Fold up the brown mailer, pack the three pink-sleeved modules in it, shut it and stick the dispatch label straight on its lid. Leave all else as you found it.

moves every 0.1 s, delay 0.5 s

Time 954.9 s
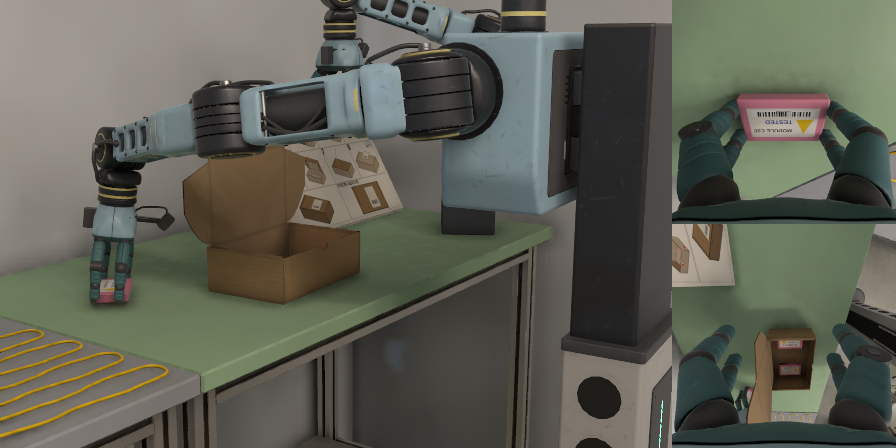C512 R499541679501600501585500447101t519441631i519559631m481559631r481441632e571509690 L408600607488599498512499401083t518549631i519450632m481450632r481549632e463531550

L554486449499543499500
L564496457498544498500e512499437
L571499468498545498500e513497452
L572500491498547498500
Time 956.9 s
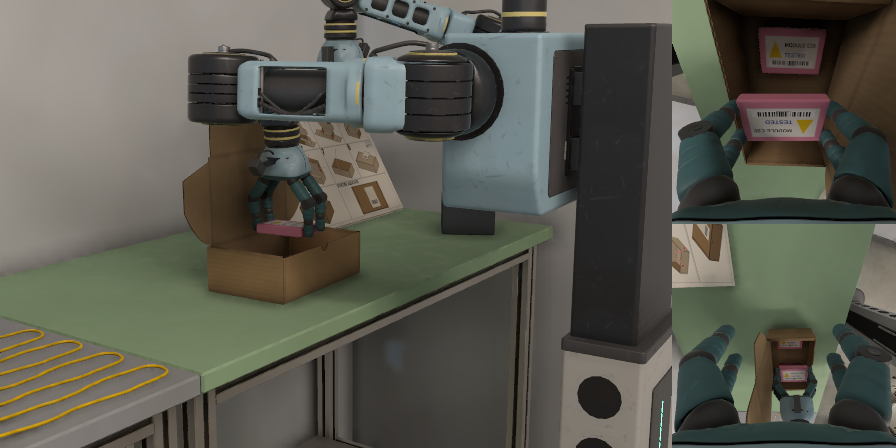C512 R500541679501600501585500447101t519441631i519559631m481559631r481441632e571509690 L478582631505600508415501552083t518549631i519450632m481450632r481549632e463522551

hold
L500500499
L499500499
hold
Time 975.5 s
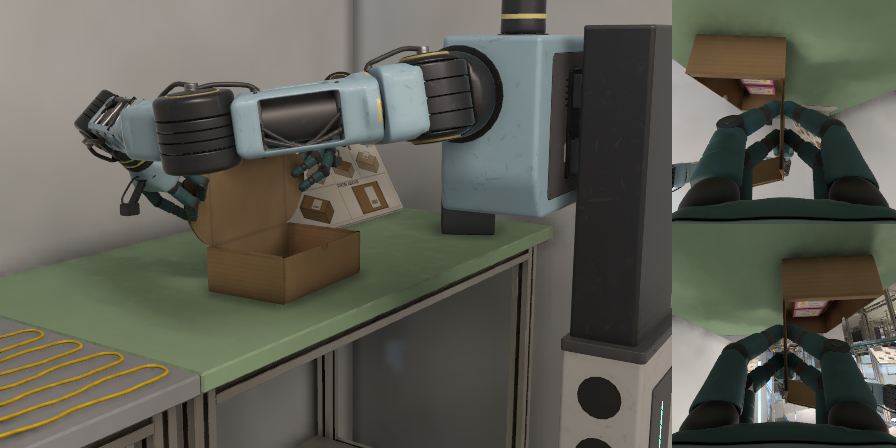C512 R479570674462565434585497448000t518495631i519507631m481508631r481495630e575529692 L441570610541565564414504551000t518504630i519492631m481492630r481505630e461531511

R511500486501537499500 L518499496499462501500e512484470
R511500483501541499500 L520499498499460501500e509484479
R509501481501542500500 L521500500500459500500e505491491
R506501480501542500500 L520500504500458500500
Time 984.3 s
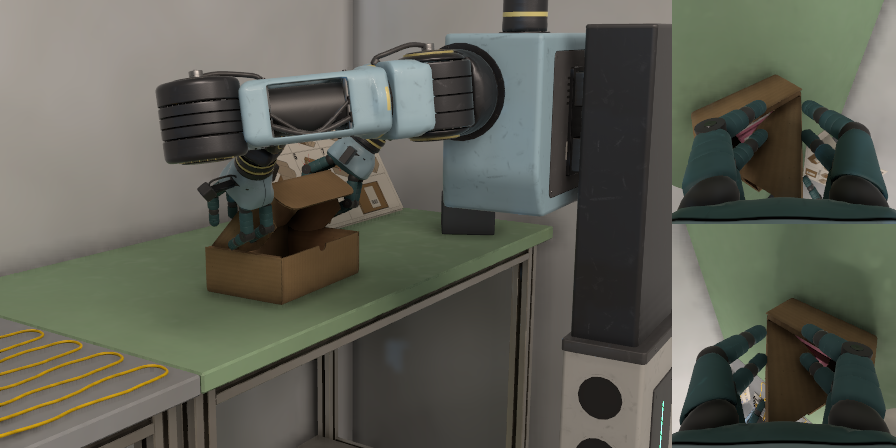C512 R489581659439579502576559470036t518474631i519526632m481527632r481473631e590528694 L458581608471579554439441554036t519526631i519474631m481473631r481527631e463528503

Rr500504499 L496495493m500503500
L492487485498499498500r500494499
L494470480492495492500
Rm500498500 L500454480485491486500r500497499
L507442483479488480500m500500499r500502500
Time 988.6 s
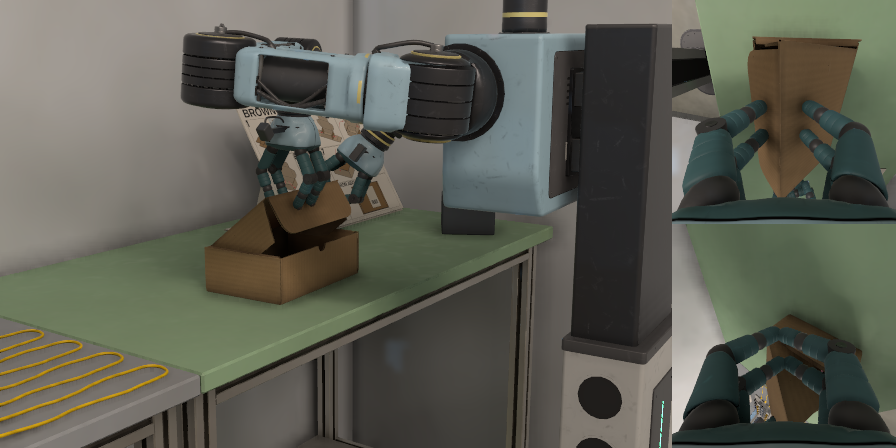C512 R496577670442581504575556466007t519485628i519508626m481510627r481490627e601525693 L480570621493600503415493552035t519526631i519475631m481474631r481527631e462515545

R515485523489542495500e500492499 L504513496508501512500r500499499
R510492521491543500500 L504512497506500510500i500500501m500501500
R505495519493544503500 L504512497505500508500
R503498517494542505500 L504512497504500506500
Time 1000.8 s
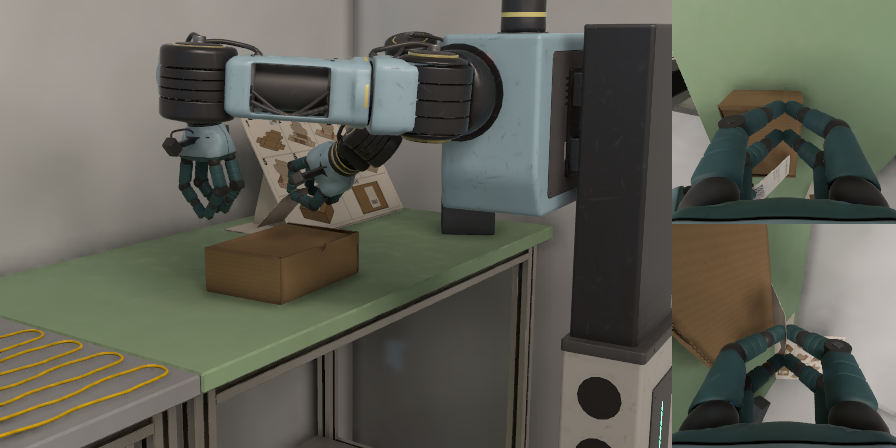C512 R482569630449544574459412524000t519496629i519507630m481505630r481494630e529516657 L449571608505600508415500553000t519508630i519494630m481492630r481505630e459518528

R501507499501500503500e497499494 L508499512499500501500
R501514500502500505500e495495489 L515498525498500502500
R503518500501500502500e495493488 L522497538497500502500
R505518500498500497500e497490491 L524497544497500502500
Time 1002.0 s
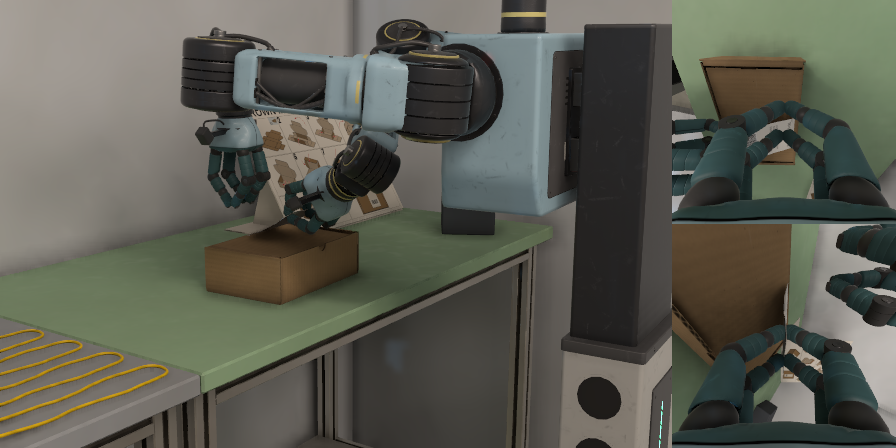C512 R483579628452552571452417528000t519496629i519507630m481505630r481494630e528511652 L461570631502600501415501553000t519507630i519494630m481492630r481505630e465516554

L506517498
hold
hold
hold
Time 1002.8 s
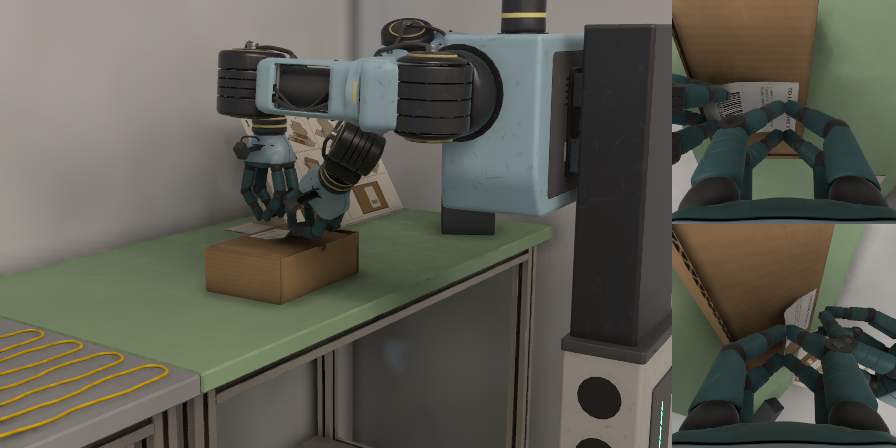C512 R484582627461565565440428536000t519496629i519507630m481505630r481494630e529512656 L469580641499600499415500553000t519507630i519494631m481492630r481505630e470521565

L501513499e500504502
L502516499e501505502
L502517499
L502516498
L502513499
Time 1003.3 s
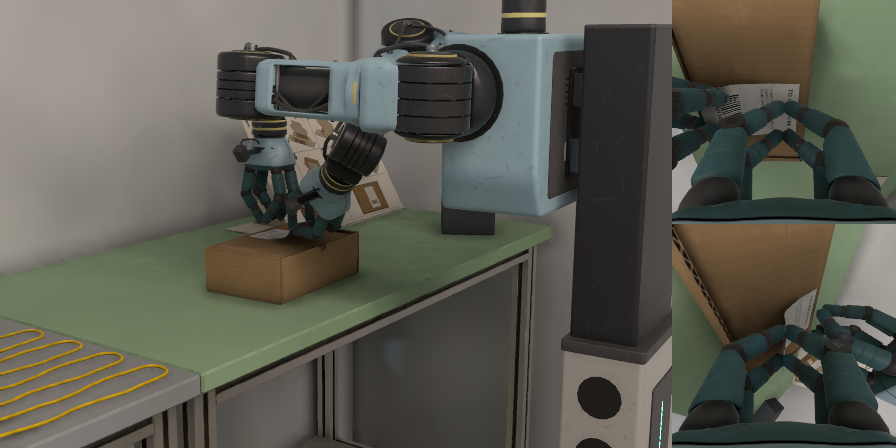C512 R485582627460565565440428536000t519496629i519507630m481505629r481494630e530512656 L469581641499600499415500553000t519507630i519494630m481492630r481505630e470522565

L502513499t500489495i500517491m500517491r500484491
R501500500 Lt500481489i500529480m500529481r500471481
Lt500476486i500534474m500534475r500466475
Li500534475
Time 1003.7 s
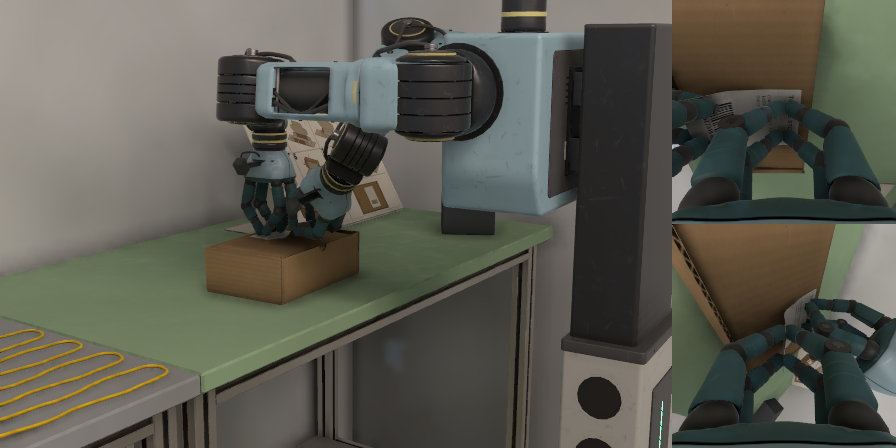C512 R485582627460565565440428536000t519496629i519507630m481505629r481494630e530512656 L469586640499600500415500553000t519507630i519494630m481492630r481505630e470523565

hold
Lt500501502i500499502m500499502r500501502
hold
L500510500t500500502i500500502m500500502
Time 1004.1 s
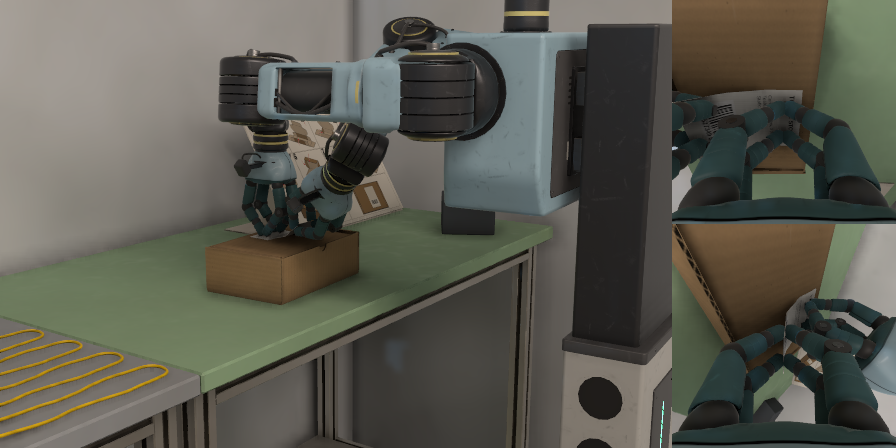C512 R485582627460565565440428535000t519496629i519507630m481505629r481494630e530512656 L470586640499600500415499553000t519505629i519496629m481494629r481504629e470523565

L500511500t500499501m500502501
hold
Lt500496498i500508496m500507497r500493497
Lt500487493i500522487m500521488r500479488
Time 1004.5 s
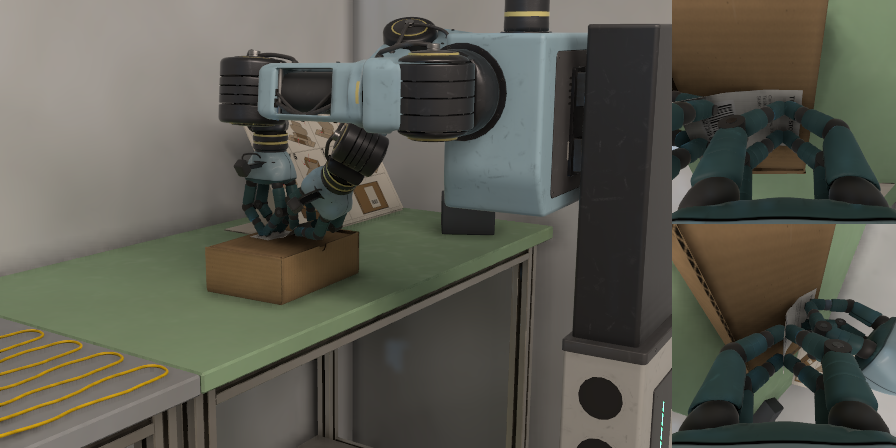C512 R485582627460565565440428535000t519496629i519507630m481505629r481494630e530512656 L470586640499600500416499553000t519506630i519494630m481493630r481504630e470523565

Lt500478486i500533476m500532477r500468477
Rt500492503i500503500m500502500r500496501 Lt500477485i500535474m500534475r500467475
Rt500491502m500503500r500496500 Lt500478486i500534475
L500510500m500533476
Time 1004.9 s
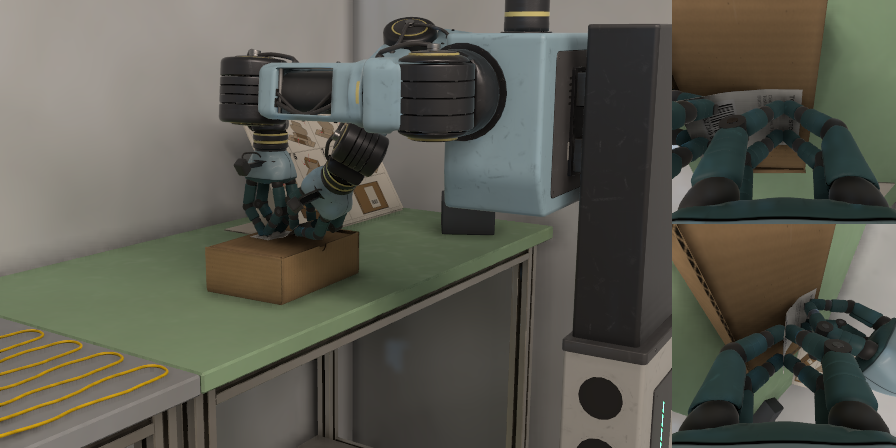C512 R485582627460565565440428535000t519496629i519507630m481505629r481494630e530512656 L470586640499600500416500554000t519505630i519494630m481493630r481505630e470523565

Rt500493501i500503500m500503500r500497500
Rt500493500i500503499m500503499r500497499
Rt500493500i500503499m500504500r500496500
Rt501493500i500503499m500504500r500496500
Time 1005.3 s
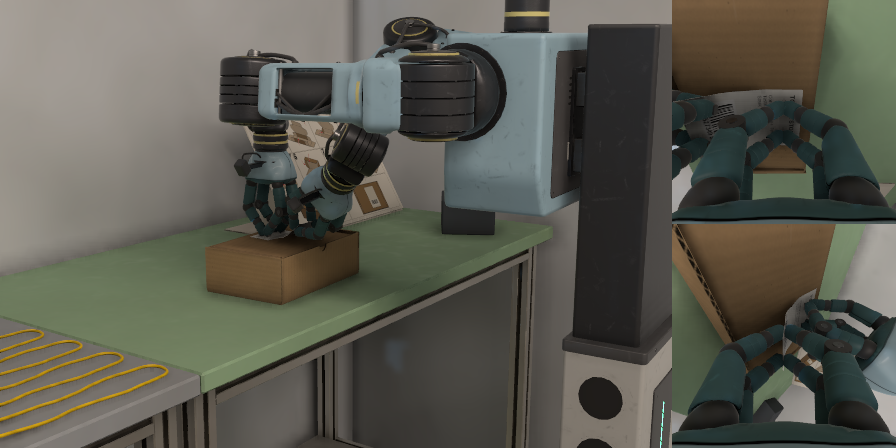C512 R485582627460565565440428535000t519491630i519508630m481506629r481491630e530512656 L470586640499600500415500553000t519504629i519495630m481494630r481503629e470524565

hold
hold
hold
Rt499506501i500506501m500506501r500503501
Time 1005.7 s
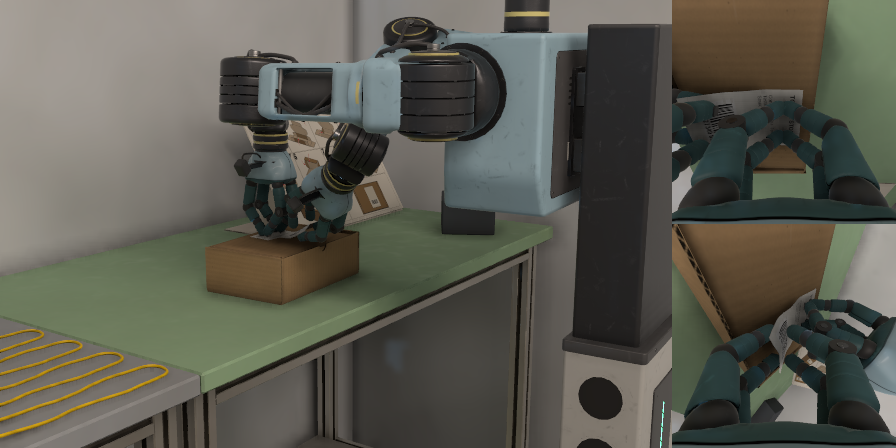C512 R485582627460565565440428536013t518482631i519512629m481510629r481487630e530512656 L470586640500600500415500553000t519504629i519495630m481494630r481503629e470524565

Rt499505501
Ri500506501m500506501
Ri500506501m500506501r500502501
Rm500506500
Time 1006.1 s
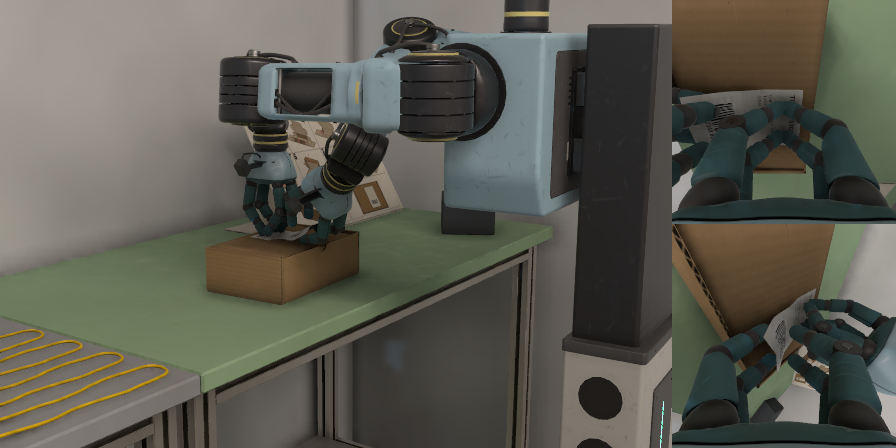C512 R485582627460565565440428536018t519479631i519513629m481512629r481485631e530512656 L470586640500600500415500553000t519504629i519495630m481494630r481503629e470524565

Rm500504500r500499499
R500500501r500497499
R502500500
R504500498r500497499
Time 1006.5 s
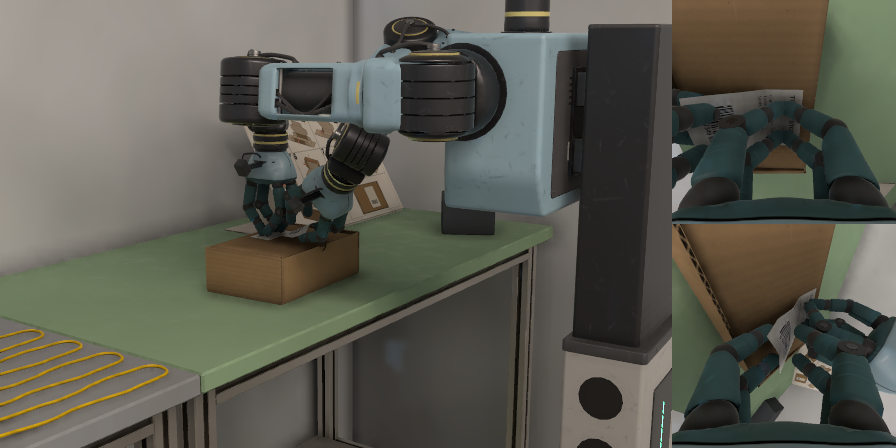C512 R485582627460565565440428536019t518484632i519520630m481518630r481488631e530512656 L470586640499600500415500553000t519504629i519495630m481494630r481503629e470524565

R507499497r500497500
R509499495r500497500
R510498494r500499500e499492495
R508499495i500501500m500501500r500501500e498491492
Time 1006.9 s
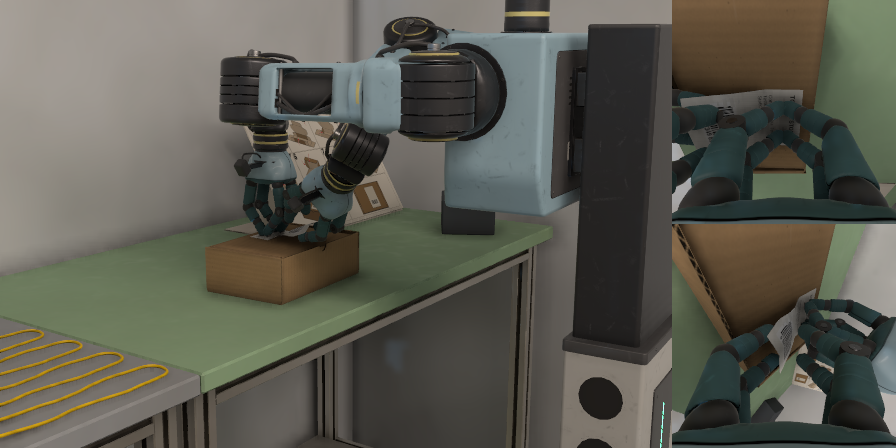C512 R485582627460565565440428536022t518484632i519522631m481522630r481487631e530512656 L470586640500600500416500554000t519504629i519495630m481494630r481503629e470524565

R505499498m500501500
R502500499500500500500m500501501
Rm500501501
R500500501i500501501
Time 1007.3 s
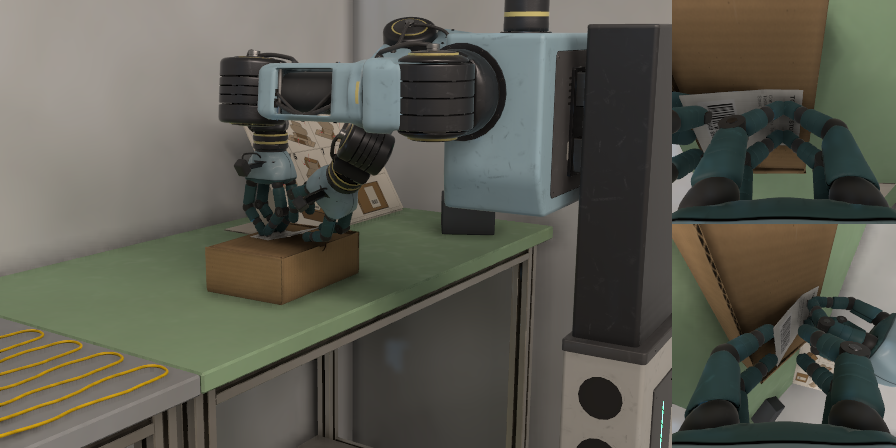C512 R488581625460565564440428536022t518484632i519522631m481522630r481484631e529511655 L470586640499600500415500553000t519504629i519495630m481494630r481503629e470524565

R500500501
hold
Rt500491499i500502500m500502500r500489501 Lt500479487i500532476m500532477r500469477
R502498500t500479499i500513500m500514500r500477501 Lt500488493i500522486m500522487r500480487
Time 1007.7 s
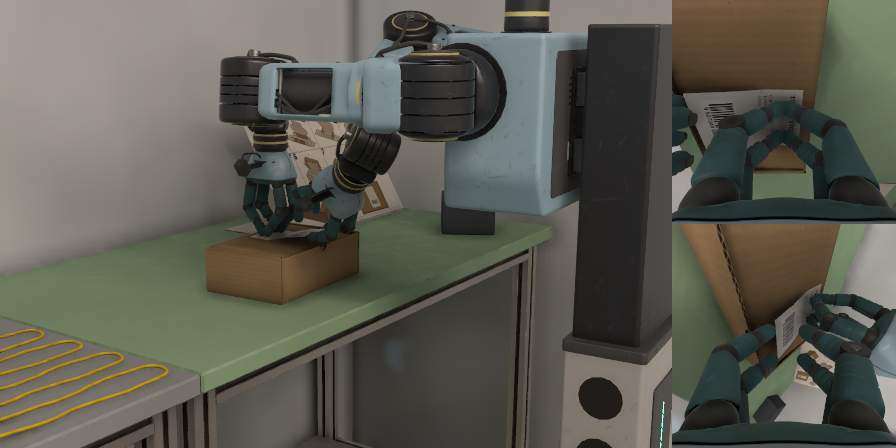C512 R489581625460565565440428535023t518484632i519524631m481524631r481486631e529509654 L470586640500600500416500553000t519504629i519495630m481494630r481503629e470524565

R505497499499500500500t500480499i500514500r500478500 Lt500501499i500503497m500504497r500499498
R508495497e501494499 L502510500500499500500t500509502i500492502m500493502r500510502
R512495499t500491500e502487497 L505509499t500509502i500491502m500492502r500510502
R519492508t500491500r500497500e507481503 L508508497
R524488521500501500500e515479517 L510508495t500509503i500491503m500492503r500509503
R528486534t500499500e524480530 L513508493t500508503i500492502m500493502r500508503
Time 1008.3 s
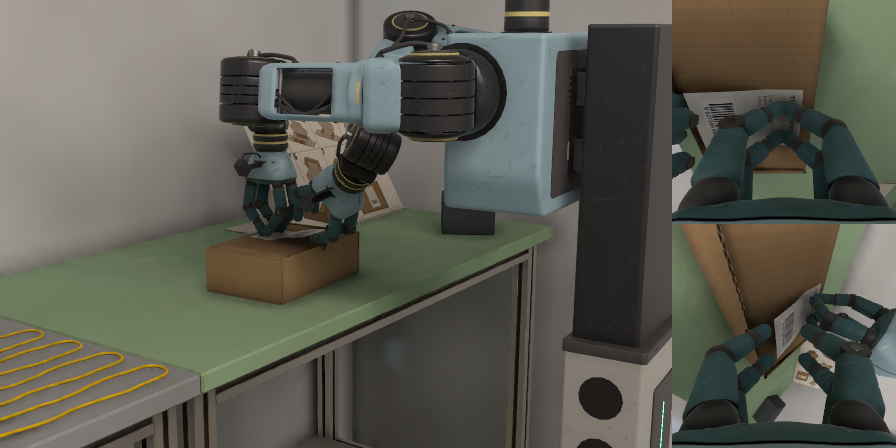C512 R490581625460565565440428535042t518472632i519530632m481530631r481473632e529509654 L470586640500600500416500554000t519505629i519495630m481494629r481504629e470524565

R528485542499502499500t500501500e532481537 L516509492499500499500i500493502m500493502r500506503
R523485548499501497500t500502500 L518509490t500504502r500504502
R516486552498501496500 L520510488t500495499i500504499m500504499r500494498
R510488556498501495500 L521511487t500488496i500513495m500513495r500483494
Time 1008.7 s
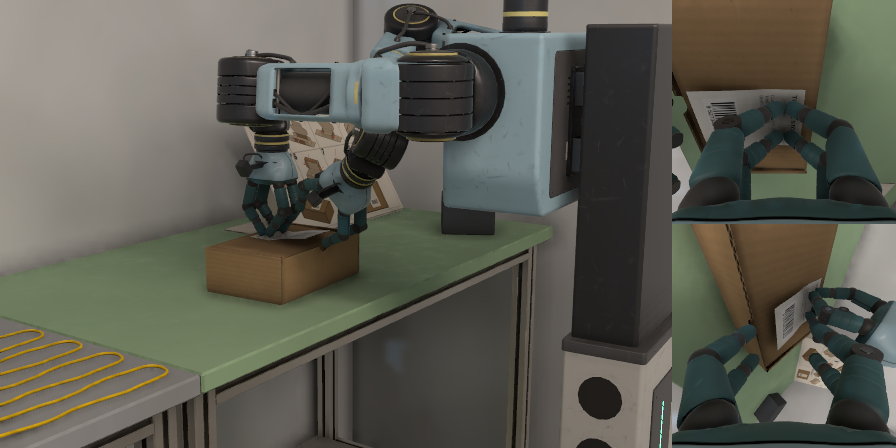C512 R494578625459565564440428536060t518461631i519538631m481537631r481463631e532503656 L471586640499600500415499553004t519511629i519491630m481490630r481510629e470523564

R507489557497501495500 L521511487t500482493i500520491m500520491r500474489
R505490558497501495500 L520509487t500484494i500517492m500516492r500479490
R504490555497501495500 L520508487t500490497i500509496m500510495r500488494
R504490550498500495500 L518507488t500495499i500504498m500506497r500491497
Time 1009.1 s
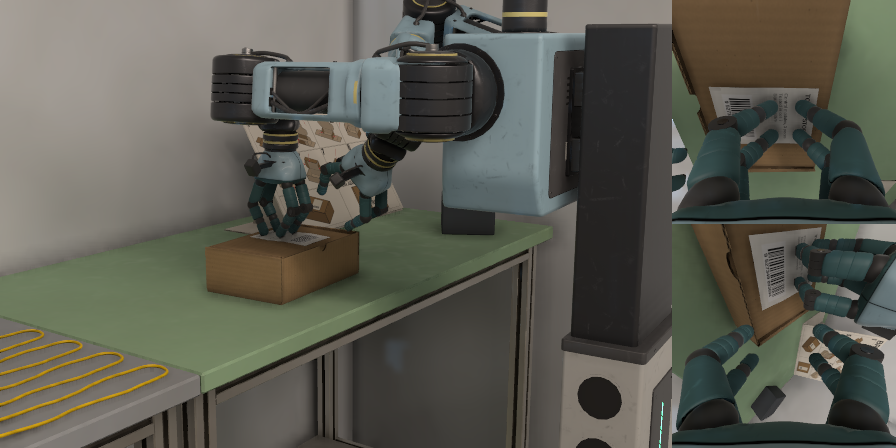C512 R502573640461567563440429537060t518461631i519538631m481537631r481462631e545497670 L475586637498600501415497552017t519520632i519486631m481486631r481520632e468523561

R504492540498500496500 L516506489t500498500i500499500m500502499r500495499
R502495524 L511506491t500499501i500497501m500499500r500498500
L508505493t500501501i500495502m500497501r500501500
R500499501 L504499495i500495502m500497501r500502501
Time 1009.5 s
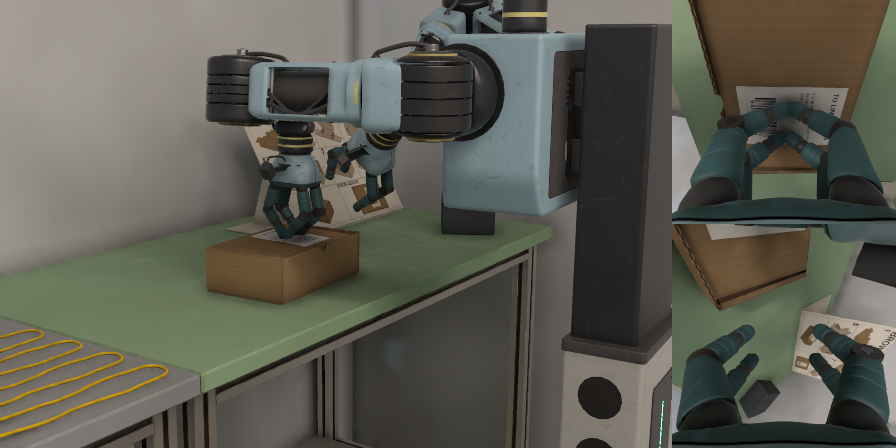C512 R505570660466572561436435540060t518462631i519538631m481537631r481462631e565496684 L481587634498600501415498553000t519509628i519498626m481496627r481507628e467523559

L502493496t500502501m500497501r500502501
L500486498t500500501i500498501m500499501r500500501
L500482500t500503502i500493503m500494503r500505503e501490502
L500487500i500494502r500505502
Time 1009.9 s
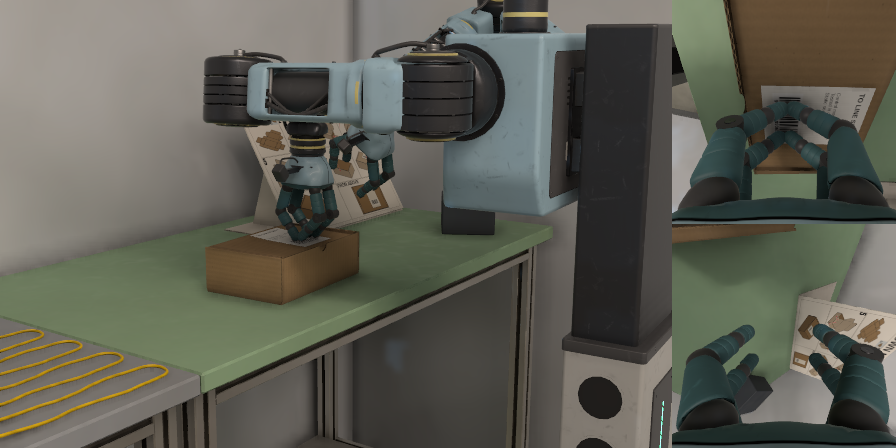C512 R506567674469575559433439542060t518462631i519538631m481537631r481462631e576497688 L486587631498600500415498553000t519510629i519496627m481494628r481508628e466523558

hold
hold
hold
Lm500499500
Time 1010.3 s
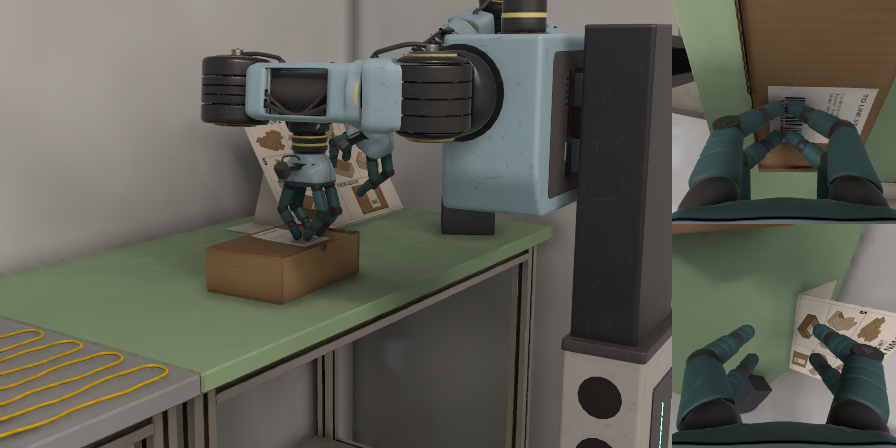C512 R506567674469574559433439542060t518462631i519538631m481537631r481462631e576497688 L486584631500600500415500553003t519512630i519492629m481491629r481509629e466522557

hold
R500500498
hold
hold
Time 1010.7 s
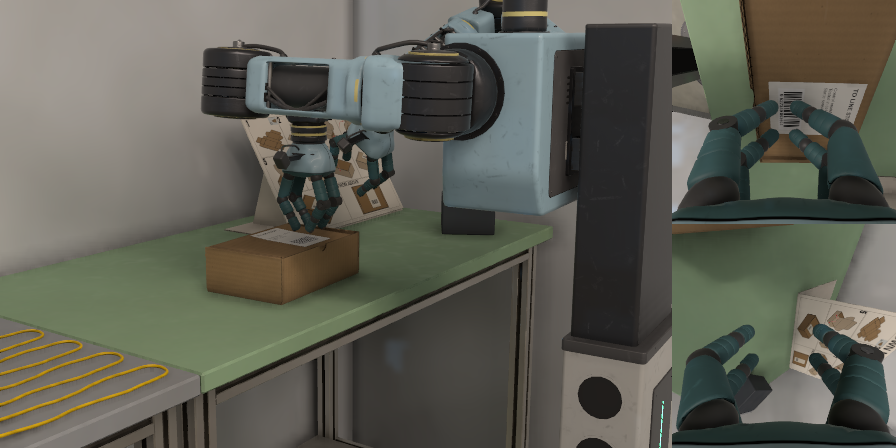C512 R506567674469574559433439542060t518462631i519538631m481537631r481462631e576497688 L486582631500600499415500553011t519514631i519486631m481486631r481514631e466520557

hold
L488500506
L476500514
L466500520
L465501521
L469506519
L477511514
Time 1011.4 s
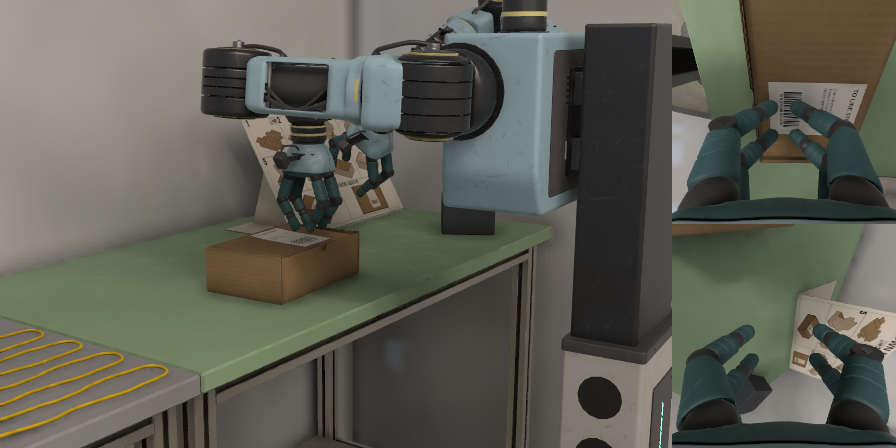C512 R505567674469574559433439542060t518462631i519538631m481537631r481462631e575497688 L486582631500600499415500553011t519514631i519486631m481486631r481514631e466520558

L486514507
L494514502
L498511500
L500511499
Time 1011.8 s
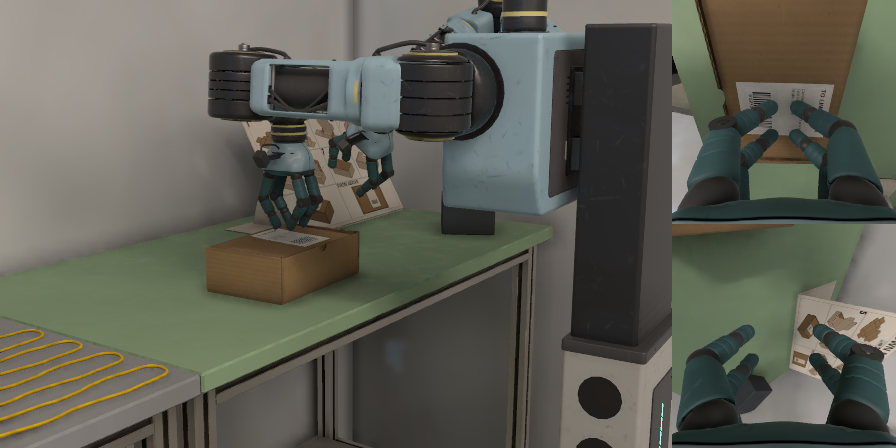C512 R505567674469574559433439542060t518462631i519538631m481537631r481462631e575497688 L475582638500600499415501553012t519514631i519486631m481486631r481514631e469522563

hold
Lt500502501r500503501
hold
hold
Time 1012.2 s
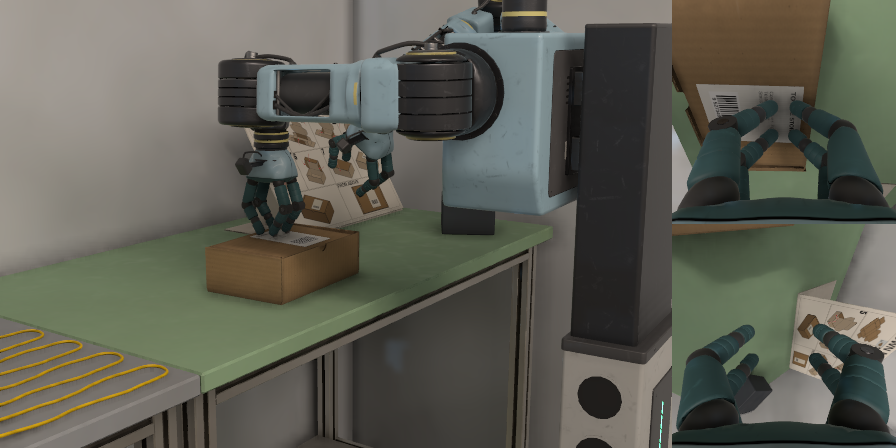C512 R506567673469574559433438542060t518462631i519538631m481537631r481462631e575497688 L470586641500600500415500553010t519513630i519486631m481486631r481512630e470524565

Lt500503502r500504502
hold
Li500500501
L500511499t500504502r500505503
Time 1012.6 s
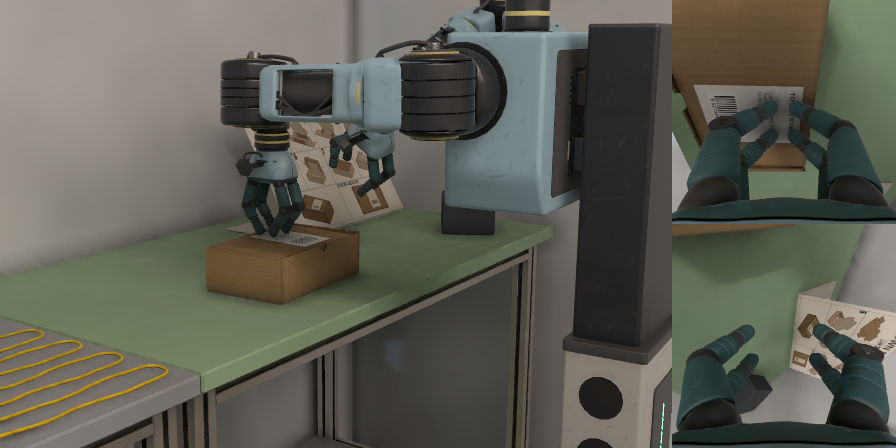C512 R506567673469574559433438542060t518462631i519538631m481537631r481462631e575497688 L470586641499600500415499553010t519513630i519486631m481486631r481512630e471524565

hold
L500510499r500506503
L500506499t500505502
L500501499m500500501e500497500
L499493499r500507503
L500484499i500499500
L501476499t500501500m500500499r500505501
L502473498t500498499m500500499r500498498
L501480498t500497499r500496498
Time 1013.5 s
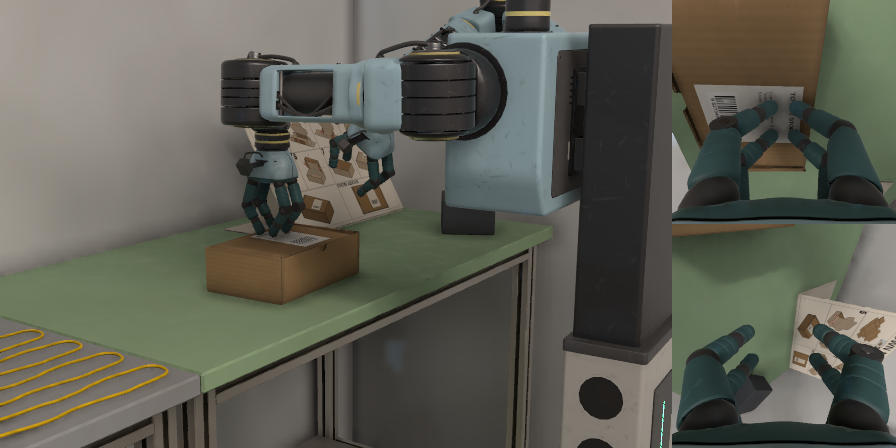C512 R506567673469574559433438542060t518462631i519538631m481537631r481462631e575497688 L470586641499600500415499553010t519513631i519486631m481486631r481512631e470524565

hold
hold
hold
hold
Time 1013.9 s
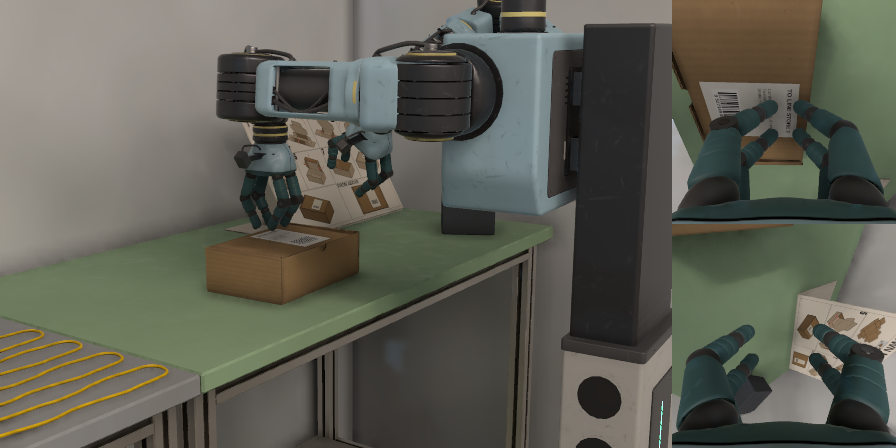C512 R505567674469574559433439542060t518462631i519538631m481537631r481462631e576497688 L470580641500600500415500553015t519517632i519486631m481486631r481519633e470520564

L499488492t500505500i500495500m500494501r500505500
L495477483t500517500i500483500m500482501r500517500
L487472469t500529500i500471500m500471500r500528500
L481476456t500528500i500471500m500471500r500529500e480488459
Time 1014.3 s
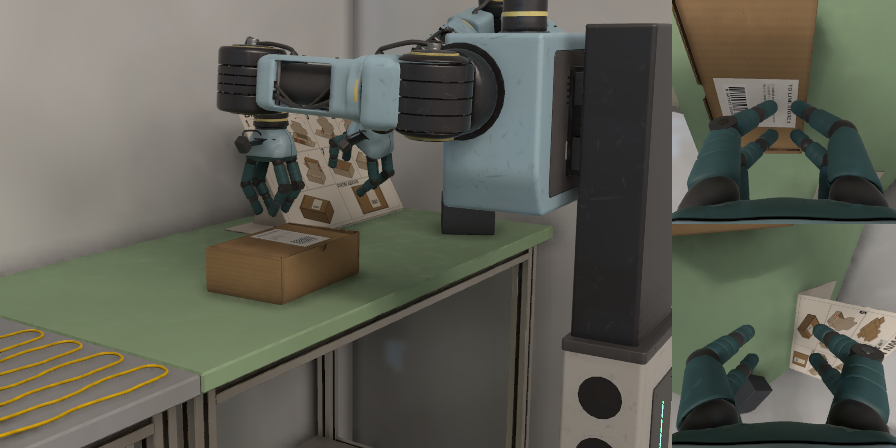C512 R505567674469574559433439542060t518462631i519538631m481537631r481462631e575497688 L470577641500600499415500553013t519514631i519485631m481486631r481515631e470519564

L477480447i500480499m500480499r500520499e479490451
L476482444t500508499e482491448
L476482444e486494449
L477482444e490494450
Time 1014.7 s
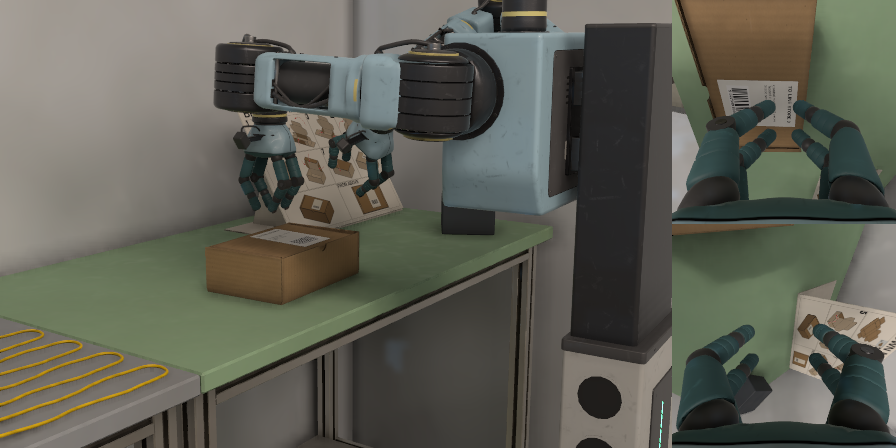C512 R506567674469574559433439542060t518462631i519538631m481537631r481462631e575497688 L469572638499600500415500553031t519525632i519477632m481477632r481523632e467517560

L477482444e494494449
L477483445
L479484450
L482486457
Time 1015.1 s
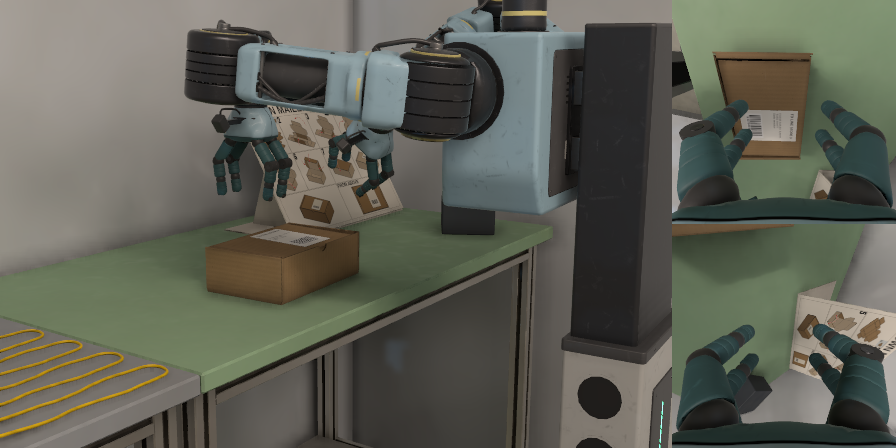C512 R505567673469574559433439542060t518462631i519538631m481537631r481462631e576497688 L460564618499600501415499553078t519548631i519453631m481453631r481547631e461513541

L489491472
L495496486
hold
hold
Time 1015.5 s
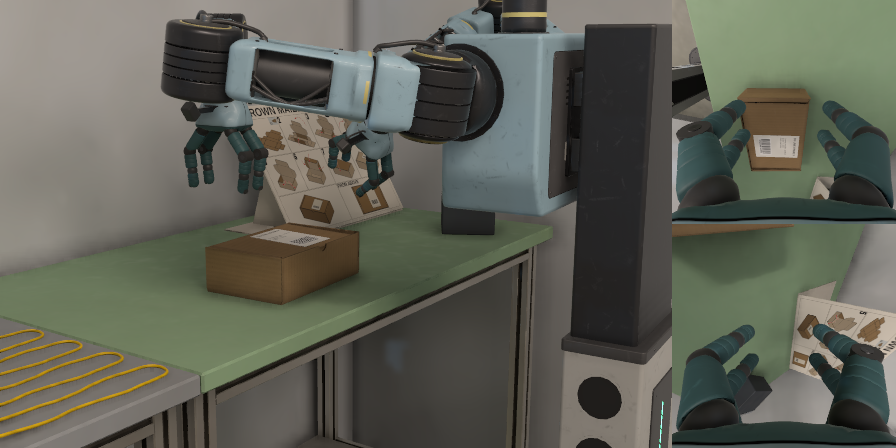C512 R505567673469574559433439542060t518462631i519538631m481537631r481462631e576497688 L453559602499600501415499553079t519548631i519452631m481452631r481548631e459512523

hold
hold
hold
hold
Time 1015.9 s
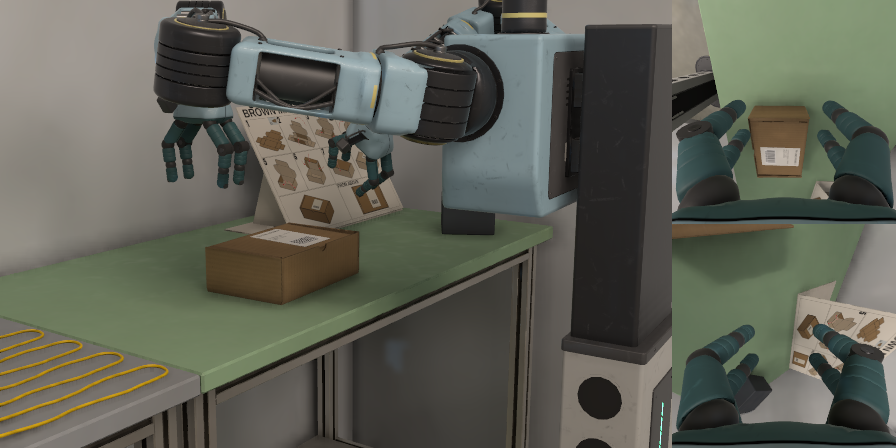C512 R505567673469574559433439542060t518462631i519538631m481537631r481462631e576497688 L449556592500600500415500553079t519548631i519452631m481452631r481548631e460512518

hold
hold
hold
hold
